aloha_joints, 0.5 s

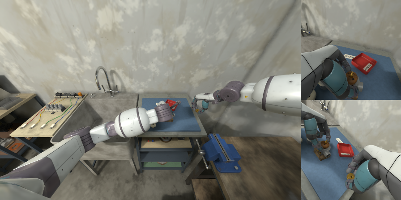R joints 123 50 -125 103 -96 30 -160, 734 -189 159, 0 1 -100, 79 61 0, 17, tips 22 40 153, 34 76 154, 9 78 154. L joints 59 30 -60 113 7 -86 117, 725 6 108, 40 -44 -80, -73 -68 0, 33, tips 21 -21 153, 22 -93 154, 9 -55 92. Torso joints 527. Camera 163 19 654, 76 18 -62, 23 -97 0
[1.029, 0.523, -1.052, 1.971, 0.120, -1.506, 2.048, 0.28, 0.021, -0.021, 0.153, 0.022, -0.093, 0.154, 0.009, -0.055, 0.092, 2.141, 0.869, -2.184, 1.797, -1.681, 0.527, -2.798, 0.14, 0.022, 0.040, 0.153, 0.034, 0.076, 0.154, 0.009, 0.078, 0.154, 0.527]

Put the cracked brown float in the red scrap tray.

[1.028, 0.523, -1.052, 1.970, 0.116, -1.503, 2.049, 0.29, 0.021, -0.020, 0.153, 0.022, -0.096, 0.154, 0.008, -0.055, 0.093, 2.141, 0.870, -2.184, 1.798, -1.681, 0.527, -2.797, 0.02, 0.021, 0.049, 0.151, 0.033, 0.073, 0.153, 0.008, 0.073, 0.152, 0.527]
